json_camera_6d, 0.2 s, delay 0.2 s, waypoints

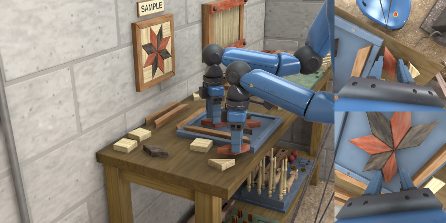R 162 20 1426, 4 93 36, 23 34 -91, 47. L 211 102 1229, 4 93 35, -27 35 -90, 39. Base. Camera 580, -4 -93 -36
{"right": {"position": [0.162, 0.020, 1.426], "rotation": [0.973, -0.119, 0.198, 0.228, 0.340, -0.912], "gripper": 0.047}, "left": {"position": [0.211, 0.102, 1.229], "rotation": [0.963, 0.059, -0.262, -0.266, 0.352, -0.897], "gripper": 0.039}, "base": [0.000, 0.000, 0.000]}

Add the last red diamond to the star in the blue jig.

{"right": {"position": [0.137, -0.007, 1.439], "rotation": [0.933, -0.159, 0.322, 0.358, 0.355, -0.864], "gripper": 0.047}, "left": {"position": [0.210, 0.061, 1.237], "rotation": [0.858, 0.153, -0.490, -0.512, 0.324, -0.796], "gripper": 0.035}, "base": [0.000, 0.000, 0.000]}
